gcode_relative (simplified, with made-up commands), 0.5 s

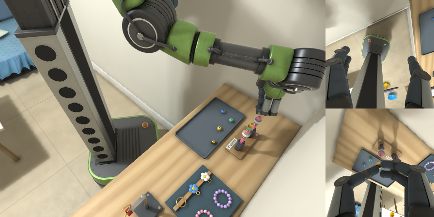R 551 -361 170, 2 5 -100, -24 -97 -5, 1, tips 0 -10 130, 12 10 131, -12 7 130. L 318 23 255, 2 -2 -100, 18 -98 2, 126, tips 0 75 145, 12 -74 147, -12 -74 147. Base. Camera 203 -733 669, 6 64 -77, 99 -13 -3

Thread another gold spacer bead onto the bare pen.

T1 G91 G1 X1.5 Y1.1 Z-0.3 A2.9 B3.5 C-22.7 S0.0
T2 G91 G1 X0.3 Y0.0 Z-0.1
